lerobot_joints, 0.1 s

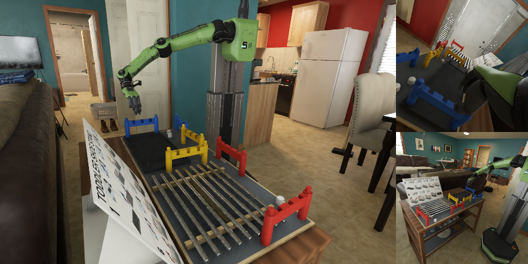R joints -44 71 38 62 64, 203 -677 157, 21 5 -98, 96 18 21, 34, tips 15 23 124, 23 71 125, 6 71 125, -10 40 66. Torso joints 803. Base. Camera 1318 -725 441, -89 32 -34, 33 94 3
{"j1.pos": -44.3, "j2.pos": 71.1, "j3.pos": 37.5, "j4.pos": 61.5, "j5.pos": 64.2, "grip.pos": 35, "thumb_x.pos": 15.3, "thumb_y.pos": 22.5, "thumb_z.pos": 124.2, "index_x.pos": 23.4, "index_y.pos": 71.1, "index_z.pos": 125.1, "middle_x.pos": 5.9, "middle_y.pos": 71.2, "middle_z.pos": 125.3, "ring_x.pos": -10.0, "ring_y.pos": 40.2, "ring_z.pos": 66.3, "t1.pos": 803.0, "forward.pos": 0.0, "left.pos": 0.0, "turn_left.pos": 0.0}

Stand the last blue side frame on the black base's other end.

{"j1.pos": -45.4, "j2.pos": 73.8, "j3.pos": 44.0, "j4.pos": 51.7, "j5.pos": 72.1, "grip.pos": 29, "thumb_x.pos": 15.3, "thumb_y.pos": 26.4, "thumb_z.pos": 123.8, "index_x.pos": 23.4, "index_y.pos": 69.1, "index_z.pos": 125.1, "middle_x.pos": 5.9, "middle_y.pos": 68.7, "middle_z.pos": 124.9, "ring_x.pos": -10.0, "ring_y.pos": 40.2, "ring_z.pos": 65.3, "t1.pos": 803.0, "forward.pos": 0.0, "left.pos": 0.0, "turn_left.pos": 0.0}
